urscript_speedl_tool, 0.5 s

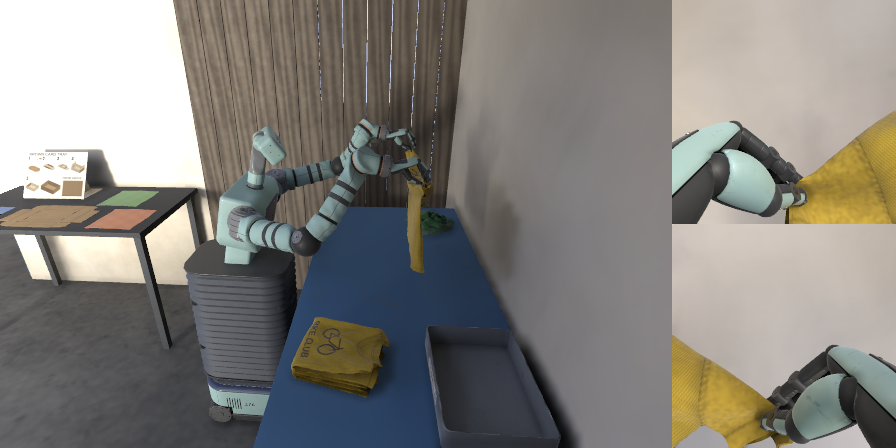R 258 377 1101, 67 74 -7, 74 -67 -2, 1, tips 13 30 105, 18 43 106, 4 43 106. L 298 377 1528, 67 74 -6, -73 67 13, 0, tips 13 -31 105, 18 -43 106, 4 -42 106. Base. Camera 848, -1 42 91, 100 2 0

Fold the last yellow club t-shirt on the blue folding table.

speedl(in_tool([-0.002, 0.026, 0.027, -0.05, 0.00, 0.00]), a=5) # right
rq_move(255) # right
set_thumb([0.000, 0.000, 0.000]) # right
set_index([0.000, 0.000, 0.000]) # right
set_middle([0.000, 0.000, 0.000]) # right
speedl(in_tool([-0.002, -0.025, 0.027, 0.05, 0.00, 0.00]), a=5) # left
rq_move(255) # left
set_thumb([0.000, 0.000, 0.000]) # left
set_index([0.000, 0.000, 0.000]) # left
set_middle([0.000, 0.000, 0.000]) # left
set_base([0.000, 0.000, 0.000])
